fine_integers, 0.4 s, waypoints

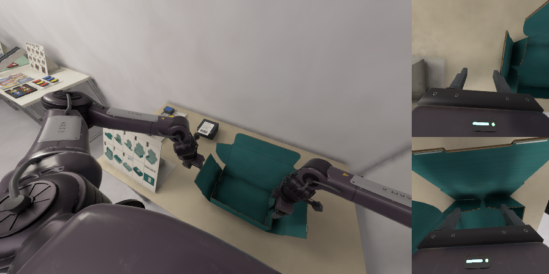R 417 -166 93, 0 0 -100, -100 1 0, 94. L 412 235 142, 21 -1 -98, -3 -100 1, 60. Base. Head 26 49. Camera 126 36 746, 59 29 -75, 43 -90 0
41742,-16579,9335,-22032,22350,-50,9368,41189,23534,14244,31124,-407,3351,6022,0,0,0,4489,8494

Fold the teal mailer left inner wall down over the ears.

41416,-16754,8677,-22051,22366,-8,9400,41030,18070,15503,31115,-352,3323,10289,-20,5,6,4483,8494
